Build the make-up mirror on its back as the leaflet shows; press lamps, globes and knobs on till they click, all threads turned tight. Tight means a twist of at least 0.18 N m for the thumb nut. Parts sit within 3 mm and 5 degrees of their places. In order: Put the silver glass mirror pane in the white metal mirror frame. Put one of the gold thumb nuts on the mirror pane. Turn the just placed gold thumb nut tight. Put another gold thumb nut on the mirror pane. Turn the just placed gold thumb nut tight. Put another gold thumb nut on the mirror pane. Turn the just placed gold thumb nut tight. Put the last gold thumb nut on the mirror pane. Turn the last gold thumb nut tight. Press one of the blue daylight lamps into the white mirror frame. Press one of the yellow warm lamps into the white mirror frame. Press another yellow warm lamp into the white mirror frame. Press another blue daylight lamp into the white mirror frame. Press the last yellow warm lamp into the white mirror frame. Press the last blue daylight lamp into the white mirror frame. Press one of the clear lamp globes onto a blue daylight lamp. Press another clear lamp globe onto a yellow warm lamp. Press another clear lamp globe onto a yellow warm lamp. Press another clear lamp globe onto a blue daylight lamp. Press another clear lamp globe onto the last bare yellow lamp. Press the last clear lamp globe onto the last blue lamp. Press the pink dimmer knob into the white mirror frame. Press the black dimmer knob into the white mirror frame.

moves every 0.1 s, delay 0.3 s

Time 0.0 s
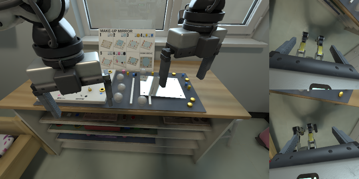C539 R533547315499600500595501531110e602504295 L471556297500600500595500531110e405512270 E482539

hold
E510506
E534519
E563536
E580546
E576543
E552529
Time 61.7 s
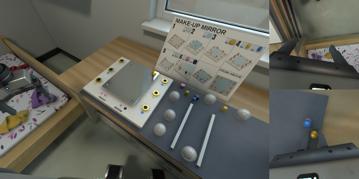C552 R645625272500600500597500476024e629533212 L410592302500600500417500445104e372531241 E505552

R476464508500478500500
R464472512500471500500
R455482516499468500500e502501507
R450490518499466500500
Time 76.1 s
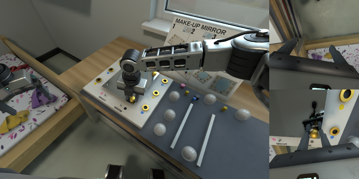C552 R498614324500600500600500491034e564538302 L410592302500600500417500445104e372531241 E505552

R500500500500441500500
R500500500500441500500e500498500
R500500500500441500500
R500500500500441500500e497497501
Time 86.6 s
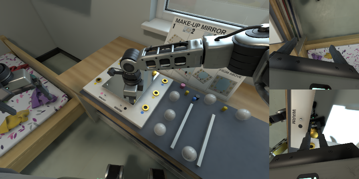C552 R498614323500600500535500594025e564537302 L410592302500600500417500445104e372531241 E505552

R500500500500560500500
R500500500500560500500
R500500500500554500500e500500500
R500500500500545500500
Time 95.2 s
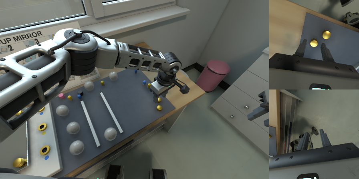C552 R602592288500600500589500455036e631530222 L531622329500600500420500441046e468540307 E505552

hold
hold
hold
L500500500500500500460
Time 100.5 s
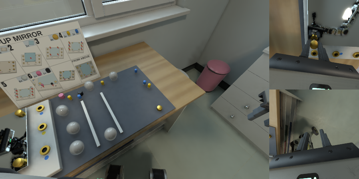C552 R602591288500600500589500455036e631530222 L344608284500600500537500407025e374537221 E505552

L502514500
L501514501
L501511500
hold
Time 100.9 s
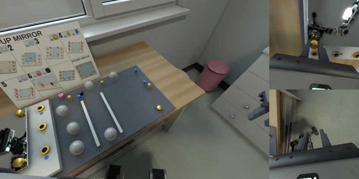C552 R602591288500600500589500455036e631530222 L344610284500600500537500407025e373537221 E505552

L500504500
hold
hold
L500504500500525499500e500502501
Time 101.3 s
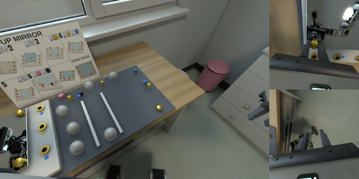C552 R602592288500600500589500455036e631530222 L344613285499600500537500407025e373536223 E505552

L500504500500549499500e500502501
L500504500500559500500e500501500
L500504500500560500500
L500504500500560499500e500500501
L500504500500560499500e500501501
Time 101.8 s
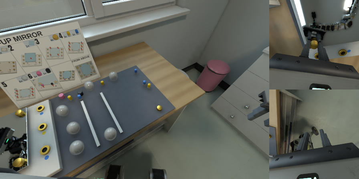C552 R602592288500600500589500455036e631530222 L344614285500600500492500400025e373537222 E505552

L500504501500561500500e500499500
L500504501500561500500e500499500
L500504501500560499500e500500501
L500504501500560499500e500500501
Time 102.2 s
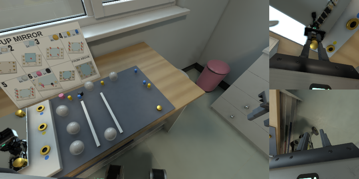C552 R602592288500600500589500455036e631530222 L344614284500600500418500443025e373537222 E505552

L500504501500561499500e500500501
L500504501500561499500e499499503
L500504501500560499500e499497503
L501504501500560499500e499498503
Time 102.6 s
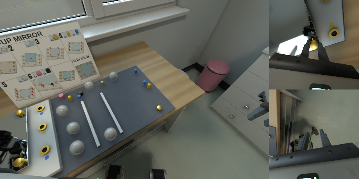C552 R602592288500600500589500455036e631530222 L343614284499600500404499527025e373537222 E505552

L501504501500561499500e500501501
L501504501500561499500e500501501
L501504501500560499500e500499501
L501504501500560500500e499500503
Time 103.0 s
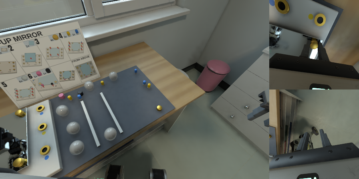C552 R602592288500600500589500455036e631530222 L343614284499600500460500592025e373536223 E505552

L501504501499560500500e500498501
L501504501499557500500e500498501
L501503500500536499500e500499500
L501503500500514499500
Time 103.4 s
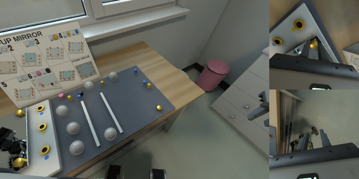C552 R602592288500600500589500455036e631530222 L343614285500600500536500593025e373536223 E505552

hold
hold
L501503500500500500510
L501503499500496500509
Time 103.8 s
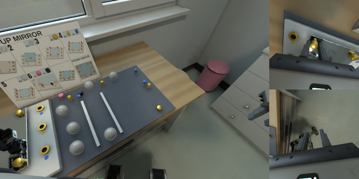C552 R602591288500600500589500455036e631530222 L343614285500600500579500561025e373535223 E505552

L502502499500476499500
L501500500500454500500e500501500
L500499501500443500500
L500500500500441500500e500503501
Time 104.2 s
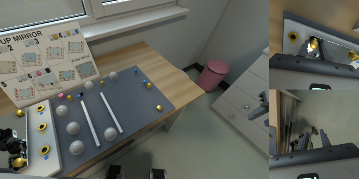C552 R602591288500600500589500455036e631530222 L344614284500600500575500566034e373535223 E505552

L500500500500441500500
L500500500500441500500e500501500
L500500500500441500500
L500500500500441500500e500502500
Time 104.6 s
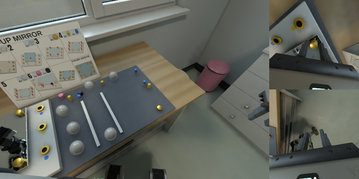C552 R602592288500600500589500455036e631530222 L344615285500600500502500600034e373536223 E505552

L500500500500441500500
L500500500500441500500e500501500
L500500500500441500500
L500500500500441500500e500501500
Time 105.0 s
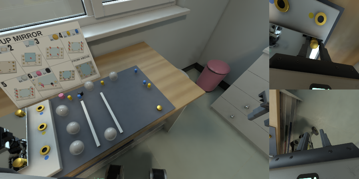C552 R602592288500600500589500455036e631530222 L344614285500600500424500565034e373536223 E505552

L500500500500441500500
L500500500500441500500e500502500
L500500500500441500500
L500500500500441500500e500502500
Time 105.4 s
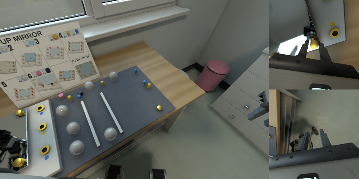C552 R602592288500600500589500455036e631530222 L344614285500600500401500483034e373536223 E505552

L500500500499441500500
L500500500499441500500e500502501
L500500500500441500500
L500501499500441500500e500502500
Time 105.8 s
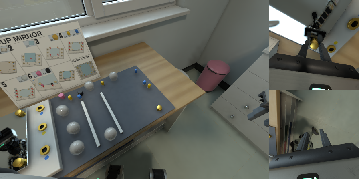C552 R602592288500600500589500455036e631530222 L344614285500600500450501414034e373536223 E505552

L500501500500441500500
L500500500500441500500e500502500
L500500500499441500500
L500500500499441500500e500503501
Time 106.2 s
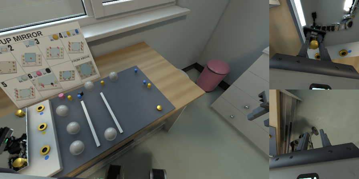C552 R602592288500600500589500455036e631530222 L344615284500600500535500406034e373537222 E505552

L500500500500441500500
L500500500500445500500
L500500500500466500500e500501500
L500500500500487500466
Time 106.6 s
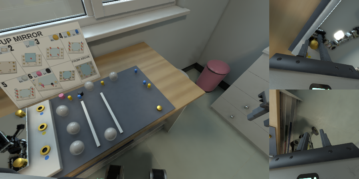C552 R602592288500600500589500455036e631530222 L344615284500600500594500467034e373538222 E505552

hold
hold
hold
hold
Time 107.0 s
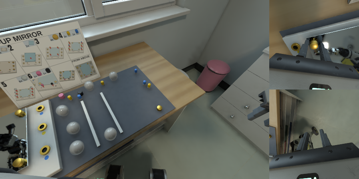C552 R602592288500600500589500455036e631530222 L344614284500600500600500508034e373538222 E505552

hold
L501500500500505500500
L501500500500525500500
L501500500500546500500e500500500
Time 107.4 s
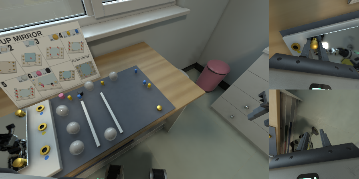C552 R602592288500600500589500455036e631530222 L344614284500600500600500508025e373538222 E505552

L500500500500557500500
L500500500500559500500e500500500
L500500500500559500500
L501500501500559500500e500499500
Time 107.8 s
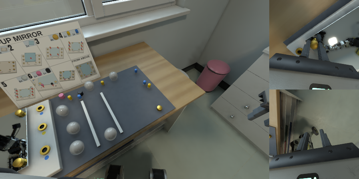C552 R602592288500600500589500455036e631530222 L344614284500600500588500453025e373537222 E505552

L501500501500559500500
L501500500500559500500e500500500
L500500500500559500500
L500500500500559499500e500502501
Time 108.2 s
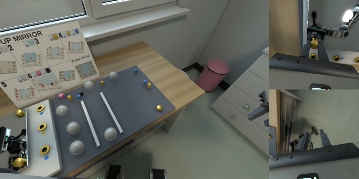C552 R602592288500600500589500455036e631530222 L344614284500600500531500405025e373537223 E505552

L501500501500559499500
L501500501500559500500
L501500501501559500500e500499499
L500500500500559500500
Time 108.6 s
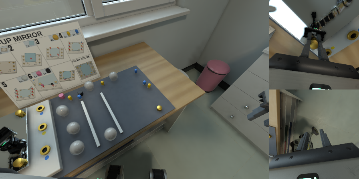C552 R602592288500600500589500455036e631530222 L344615284500600500447500415024e373537223 E505552

L500500500500559499500e500502501
L501500501500559499500
L501500501500559499500
L501499501500559499500e500500500
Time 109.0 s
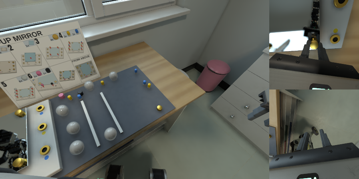C552 R602592288500600500589500455036e631530222 L344614284500600500401500487024e373536223 E505552

L501499501500559499500
L501499501500559499500e500500500
L501499501500559499500
L501499501500559499500e500502501
